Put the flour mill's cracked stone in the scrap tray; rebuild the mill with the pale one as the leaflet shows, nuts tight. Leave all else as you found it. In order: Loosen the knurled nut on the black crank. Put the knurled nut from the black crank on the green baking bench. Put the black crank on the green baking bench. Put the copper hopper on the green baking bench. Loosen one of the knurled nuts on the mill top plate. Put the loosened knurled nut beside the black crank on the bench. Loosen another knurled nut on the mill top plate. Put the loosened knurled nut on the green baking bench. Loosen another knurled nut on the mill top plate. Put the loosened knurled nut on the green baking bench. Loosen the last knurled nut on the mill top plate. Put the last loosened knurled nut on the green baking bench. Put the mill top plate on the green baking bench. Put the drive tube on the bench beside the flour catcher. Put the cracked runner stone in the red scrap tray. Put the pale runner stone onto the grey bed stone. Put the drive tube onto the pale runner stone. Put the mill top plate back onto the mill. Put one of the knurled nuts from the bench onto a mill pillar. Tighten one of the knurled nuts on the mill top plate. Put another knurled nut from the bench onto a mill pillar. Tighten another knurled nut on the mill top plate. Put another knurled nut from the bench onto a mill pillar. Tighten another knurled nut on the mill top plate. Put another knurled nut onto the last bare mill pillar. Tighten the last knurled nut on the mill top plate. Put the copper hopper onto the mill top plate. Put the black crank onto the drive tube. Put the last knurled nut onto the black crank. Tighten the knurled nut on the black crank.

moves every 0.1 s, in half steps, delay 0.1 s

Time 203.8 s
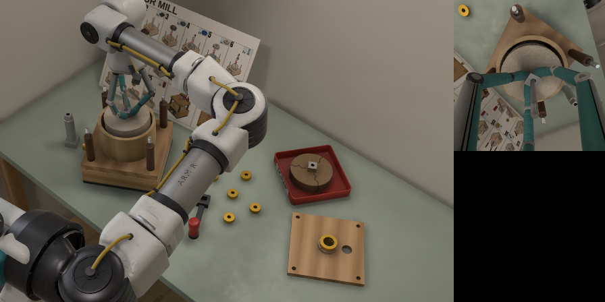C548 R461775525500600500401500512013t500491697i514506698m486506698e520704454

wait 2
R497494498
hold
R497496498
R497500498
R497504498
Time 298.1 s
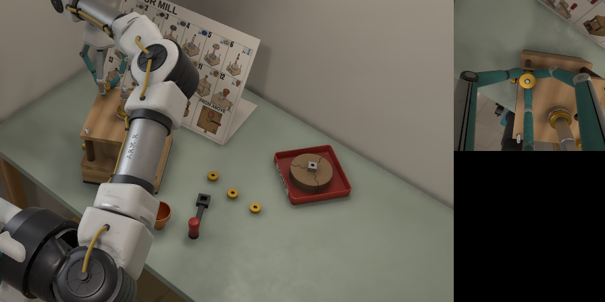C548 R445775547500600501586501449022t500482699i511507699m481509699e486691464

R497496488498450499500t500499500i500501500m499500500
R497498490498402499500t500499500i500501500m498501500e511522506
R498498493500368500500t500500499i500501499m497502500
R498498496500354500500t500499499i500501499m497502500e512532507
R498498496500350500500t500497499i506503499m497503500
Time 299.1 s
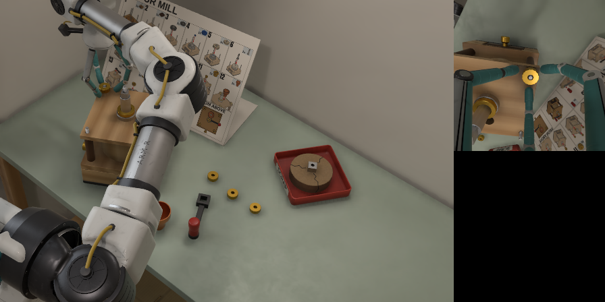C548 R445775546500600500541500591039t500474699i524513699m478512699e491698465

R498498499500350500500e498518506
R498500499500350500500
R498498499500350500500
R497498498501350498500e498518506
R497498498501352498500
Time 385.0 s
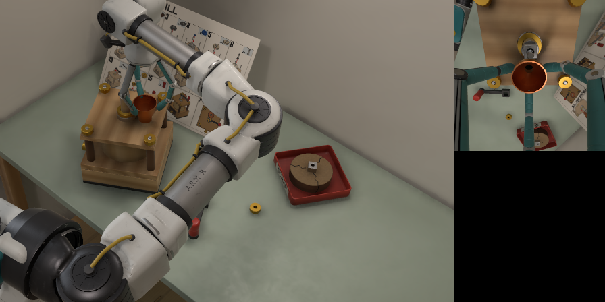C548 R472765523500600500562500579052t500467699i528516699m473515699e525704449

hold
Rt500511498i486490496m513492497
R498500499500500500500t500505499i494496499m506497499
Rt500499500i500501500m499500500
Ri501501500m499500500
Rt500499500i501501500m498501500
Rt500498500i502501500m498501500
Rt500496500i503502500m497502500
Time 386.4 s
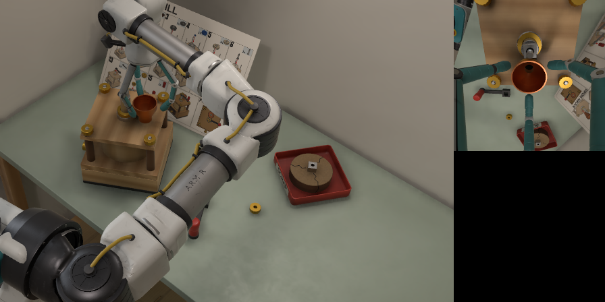C548 R472766523500600500562500579069t500459699i535520699m465520699e525704449

R501420496t500498500e491458496
R506394492t500501500i499500500m501499500e494448488
R535416466t500507500i493496500m506496500e525464466
R574464438t500512500i490494500m510494500e568492436
R606516412t500502500i497499500m503498500e598522413
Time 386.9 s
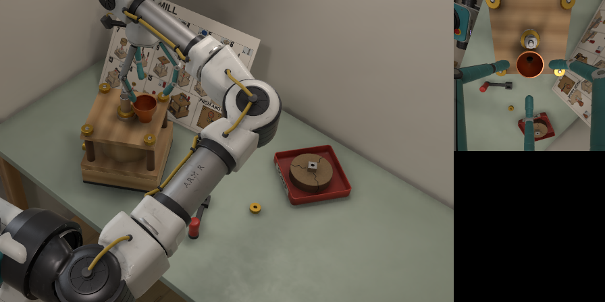C548 R474751522500600500562500579070t500458700i536521700m464521700e525696447

R618550403t500507498i491495498m509495498e604542401
R611572408t500504500i497499500m503499500e596552399
R599590414t500504500i496497500m504498500e583554400
R582614427t500499501i501501501m499501501
R566630442t500500501
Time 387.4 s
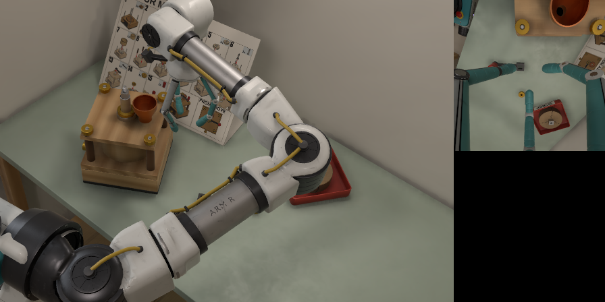C548 R497761503500600501562500579049t500468699i527515699m473516699e546703426

R543640460
R526640475t500501500
R512628487
R502612494e507554488
R498588499
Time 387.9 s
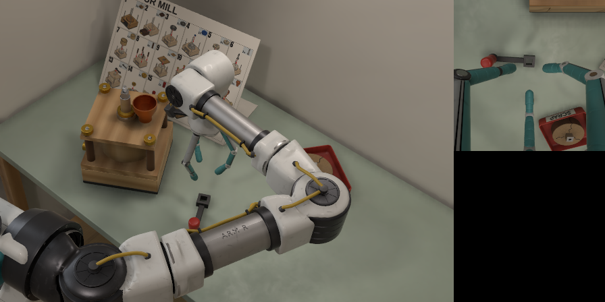C548 R508790494500600500562500579050t500469700i527516699m473516699e554719415

R497566500
R497542500
R498520499
hold
hold
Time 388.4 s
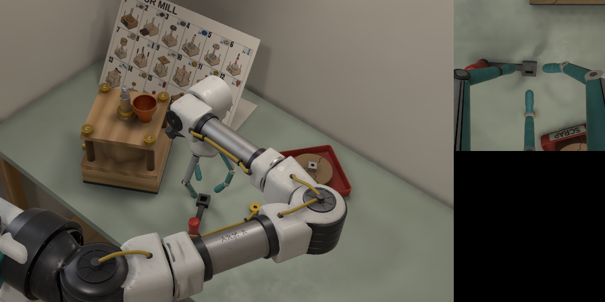C548 R508804494500600500562500579050t500469700i527516699m473516699e554726415

R500516497500502500500
R501536498500506500500
R501552498500508500500
R500552500500508500500
R498546499
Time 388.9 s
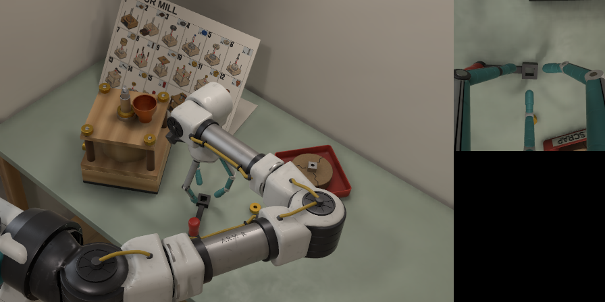C548 R508810494500600500564500577050t500469700i527516699m473516699e554729414

R498534499t500503500i498498500m502499500
R498520499t500509500i493496500m507496500
Rt500513500i490494500m510494500
Rt500513500i490494500m510494500
Rt500501500i500499500m505497500
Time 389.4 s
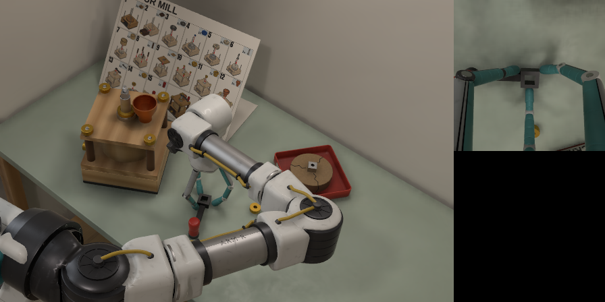C548 R509817494500600500566501576035t500477700i521513700m479512699e553732415

Rt500508496i490493496m509495496
Rt500516493i480487491m519489492
Rt500517494i480488492m517490493
Ri482488493m515490494
Ri483487494m515489494
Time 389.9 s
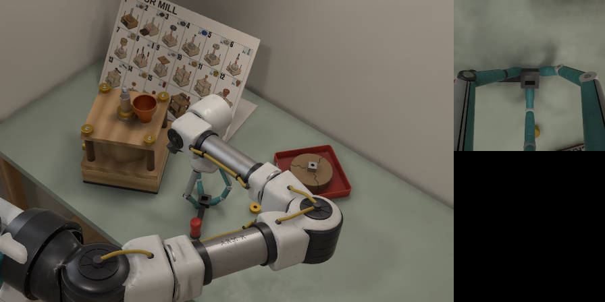C548 R509817494500600500566501576029t500480699i518512699m483511699e553733414

R497494500
R497478500
R497456500e504476498
R498426499e505460496
R497400498500498500500i484486493e505450496
R496374499500496500500t500518495i481484492m518487493e504440498
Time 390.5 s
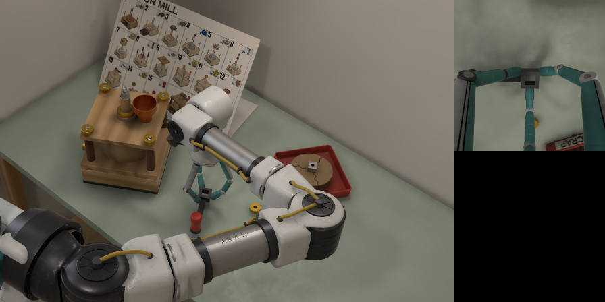C548 R509809494500600500565500576029t500479699i518512699m483511699e554729414

R492358501t500520494i478482491m520486492e500432503
R483346510498496499500t500522492i476481489m523484490
R468344519498496499500m522485490
R452352531498496499500
R435362544500496500500t500522493
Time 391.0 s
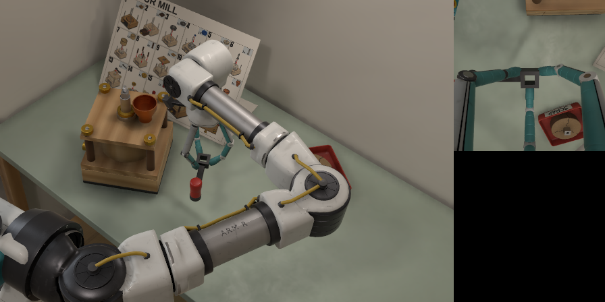C548 R506778496500600500563500577028t500479699i518511698m484510698e553715416

R416378555500496500500e442432577
R402392564500496500500e430438587
R392406571498496499500e415440594
R388418576i476481490m521484491e409452592
R390430573500496500500e405460586
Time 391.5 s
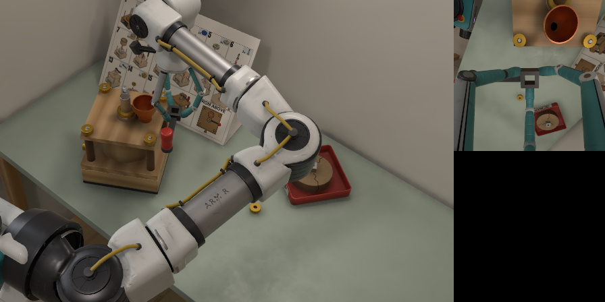C548 R487754509500600500561500579028t500479699i518511698m484510698e540700433

R397448568e409468574
R411468558500496500500i477480490
R426488549
R450508533
R471522518502498501500
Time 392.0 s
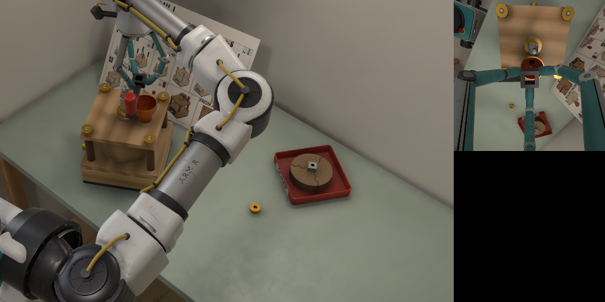C548 R467746523500600499559500581028t500479699i519511699m484510698e520693449

R488520506
Rm520483491
R496502499
hold
hold
hold
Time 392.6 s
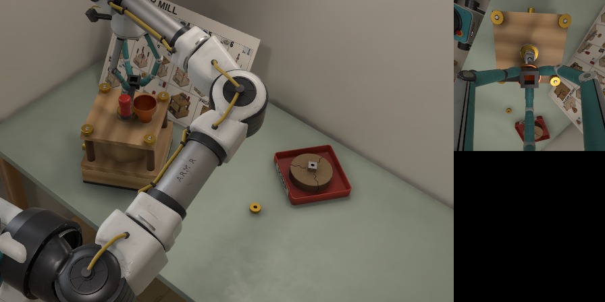C548 R465749524500600500558500581028t500479699i519511699m484510698e518695452

R483498500504502495500
R470498500504504491500
R461498498507504488500
R461500498507502488500
R472506497507502488500
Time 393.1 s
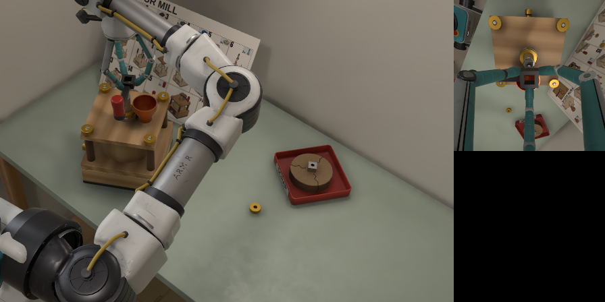C548 R461750525505600503560495580028t500479699i519511699m484510698e516694453

R482514497507500488500i477480489m519484491
R491520496504500491500
R492522497503500492500
R494518498
R496512499
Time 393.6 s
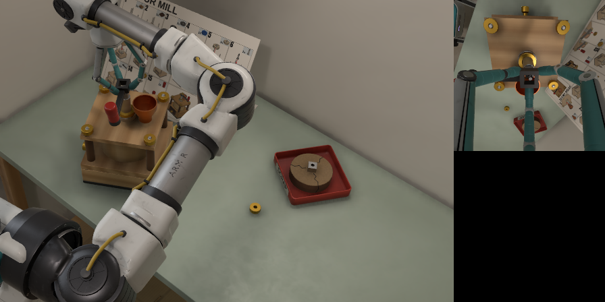C548 R459753525512599507559487579028t500479699i518510698m484509698e513693454

hold
hold
hold
R498500499i478479490m518484492
R498502499
R498506499
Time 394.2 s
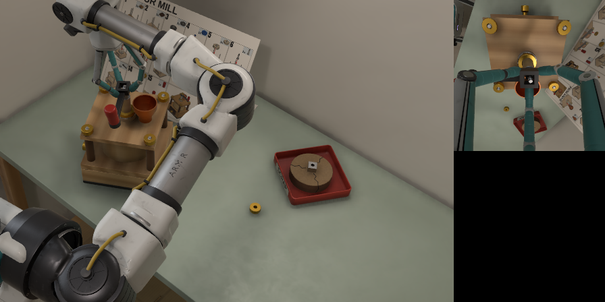C548 R459755525513599507559487579028t500479699i518510698m484509698e513694454

hold
R499502502
R500500503
R502500504
R502500504
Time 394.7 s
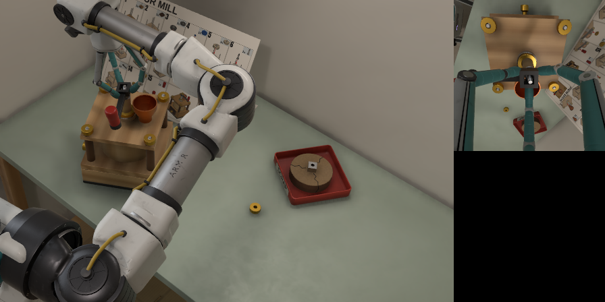C548 R459756525513599507559487579028t500478699i519510698m483509698e514695455

R502500504
R500500503
R500502500499500502500t501524492i479480490m517486492
R500504500498500506500
R500506500494500511500
